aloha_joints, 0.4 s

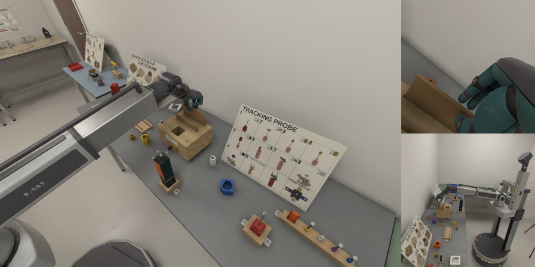R joints 18 96 230 1 -57 0, 839 -235 222, 4 1 -100, 95 -30 3, 16, tips 15 32 122, 23 63 123, 6 63 123, -9 32 77, -18 31 69. Torso joints 664. Base. Camera 202 -598 756, 63 33 -70, 41 -91 -6
[0.313, 1.675, 0.230, 0.023, -0.998, -0.002, 0.17, 0.015, 0.032, 0.122, 0.023, 0.063, 0.123, 0.006, 0.063, 0.123, -0.009, 0.032, 0.077, -0.018, 0.031, 0.069, 0.664, 0.000, 0.000, 0.000]

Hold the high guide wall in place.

[0.313, 1.719, 0.234, 0.022, -1.042, -0.001, 0.17, 0.014, 0.032, 0.122, 0.023, 0.063, 0.123, 0.006, 0.063, 0.123, -0.008, 0.031, 0.078, -0.018, 0.032, 0.071, 0.664, 0.000, 0.000, 0.000]
